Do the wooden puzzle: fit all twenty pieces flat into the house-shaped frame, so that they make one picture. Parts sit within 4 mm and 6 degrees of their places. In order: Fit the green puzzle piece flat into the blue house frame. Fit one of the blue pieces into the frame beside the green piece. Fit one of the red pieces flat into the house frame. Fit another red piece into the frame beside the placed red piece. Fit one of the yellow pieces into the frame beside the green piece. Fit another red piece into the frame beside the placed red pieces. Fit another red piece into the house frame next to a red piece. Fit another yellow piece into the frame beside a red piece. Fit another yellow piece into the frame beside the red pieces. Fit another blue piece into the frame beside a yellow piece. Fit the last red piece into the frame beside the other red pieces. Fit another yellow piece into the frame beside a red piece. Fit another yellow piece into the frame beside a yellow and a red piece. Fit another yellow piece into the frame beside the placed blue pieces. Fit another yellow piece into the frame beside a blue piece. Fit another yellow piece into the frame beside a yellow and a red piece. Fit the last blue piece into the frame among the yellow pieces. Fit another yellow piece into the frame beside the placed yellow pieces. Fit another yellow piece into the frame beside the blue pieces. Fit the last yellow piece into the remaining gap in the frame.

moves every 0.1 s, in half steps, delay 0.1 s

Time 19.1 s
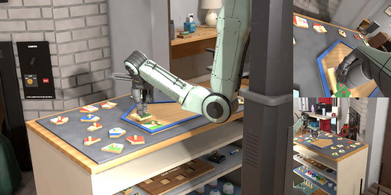C518 R489634629500600500520500598003t519545649i531566651m508568650r486550576e557606556

R502512499
hold
hold
R498502501500498500500
R497504499500496500500
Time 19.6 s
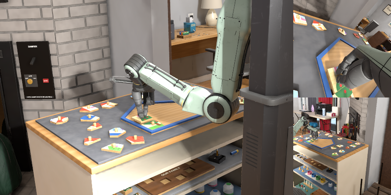C518 R490636629500600500521500598003t519545649i531566650m508568650r486550576e558606556

R497506499500496500500
R500508500
R499508498
R498506496
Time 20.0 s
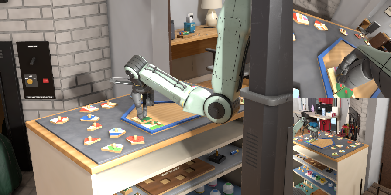C518 R490638629500600500518500598003t519545649i531566651m508568650r486550576e558606556

R498506496
R501506497
hold
R500500500
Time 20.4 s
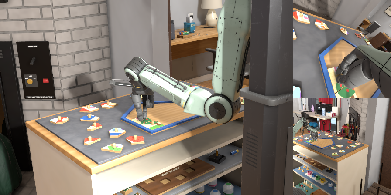C518 R489639628500600500518500598003t519545649i531566651m508568650r486550576e559606555

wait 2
Rt500501500i500499500
Rt501500500i500501500m500499500
R500498500t500499500m500501500
Ri500501500
Rt500499500i500501500m500502500
Rt500498500i500502500m500502500
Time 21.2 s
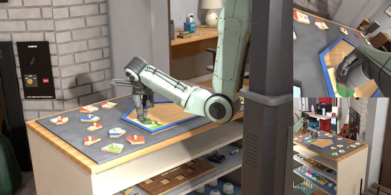C518 R489639628500600500518500598005t520544649i531568651m508569650r486550576e559606555

Rt500495500i500506500m500506500
Rr500499502
Rm500503500r500499503
Rm500499500r500499503
